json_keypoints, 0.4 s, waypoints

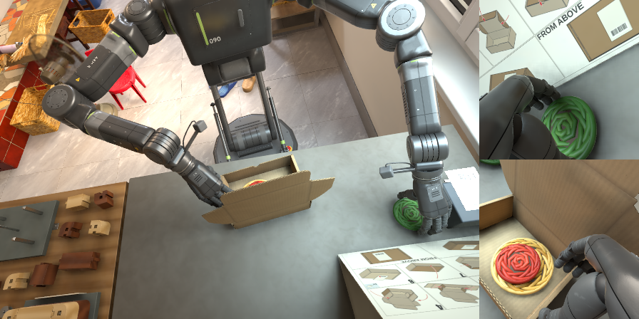R 487 -130 124, -14 24 -96, 91 41 -3, 58, tips 15 9 124, 21 81 125, 4 83 125, -13 82 122, -27 91 109. L 679 366 25, 0 0 -100, -100 -6 0, 91, tips 15 7 124, 21 -99 125, 4 -99 125, -13 -98 122, -28 -97 106. Base. Camera 798 -28 802, -49 -5 -87, 21 96 -17
{"right": {"points": [504.5, -159.3, 239.4, 451.5, -146.4, 125.5, 522.9, -113.8, 123.0], "thumb": [14.8, 8.8, 124.3], "index": [21.0, 81.2, 125.4], "middle": [3.8, 83.3, 125.1], "ring": [-12.6, 82.4, 121.7], "little": [-27.5, 91.0, 108.5]}, "left": {"points": [679.3, 365.6, 145.2, 623.8, 362.5, 25.2, 734.8, 369.0, 25.2], "thumb": [15.2, 7.1, 123.8], "index": [20.9, -99.1, 125.0], "middle": [3.7, -99.1, 125.2], "ring": [-12.6, -98.1, 121.6], "little": [-27.6, -97.0, 105.8]}, "base": [0.0, 0.0, 0.000]}

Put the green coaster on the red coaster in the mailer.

{"right": {"points": [532.9, -251.7, 231.5, 475.5, -205.0, 131.1, 540.7, -187.9, 124.6], "thumb": [14.7, 15.2, 124.3], "index": [21.0, 76.5, 125.4], "middle": [3.8, 78.3, 125.1], "ring": [-12.6, 79.4, 121.7], "little": [-27.5, 81.3, 109.3]}, "left": {"points": [679.1, 365.4, 154.1, 631.6, 362.6, 34.0, 726.8, 368.2, 34.2], "thumb": [15.3, -10.3, 126.1], "index": [21.0, -90.5, 126.9], "middle": [3.7, -94.5, 125.1], "ring": [-12.6, -94.0, 121.6], "little": [-27.5, -94.7, 107.1]}, "base": [0.1, 0.2, 0.000]}
